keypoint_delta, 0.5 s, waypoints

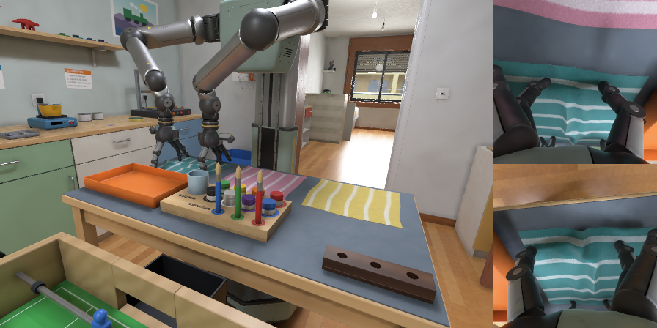R -310 298 1009, -1 100 -2, 46 2 89, 126, tips 0 -73 145, 23 102 129, 0 71 147, -23 98 133. L -127 300 943, 0 100 0, -45 0 -89, 75, tips 0 47 145, 23 -102 129, 0 -46 146, -23 -101 131. Base. Camera 318, 1 29 96, 100 -2 0

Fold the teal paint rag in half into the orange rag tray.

R505500509t500499500i500501500m500500500r500505495 L501502501497499495502500504t500500500m500496500r500498498 B500500500
